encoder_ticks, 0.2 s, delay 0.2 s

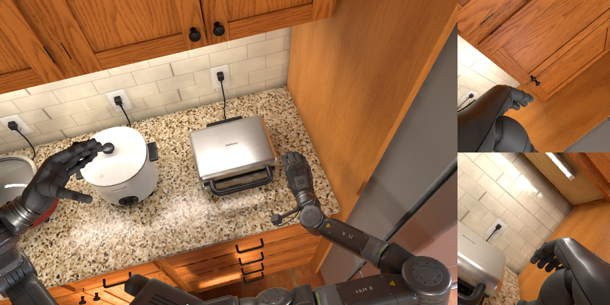R joints 41 101 -64 133 -24 -39 112, 436 -397 202, 70 -6 -72, 72 1 70, 60, tips 15 10 124, 21 84 125, 4 84 125, -13 85 121, -28 87 109. L joints 82 36 -14 119 87 -62 109, 319 73 642, -18 -98 8, -98 17 -11, 96, tips 15 12 123, 21 -106 124, 4 -106 125, -13 -107 122, -28 -104 102. Torso joints 382. Camera -79 -167 1232, 52 -5 -85, -23 -97 -9
2513,3198,1320,3561,1780,1603,3322,60,15,10,124,21,84,125,4,84,125,-13,85,121,-28,87,109,2978,2460,1884,3399,3041,1338,3288,96,15,12,123,21,-106,124,4,-106,125,-13,-107,122,-28,-104,102,382

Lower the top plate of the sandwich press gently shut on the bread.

done
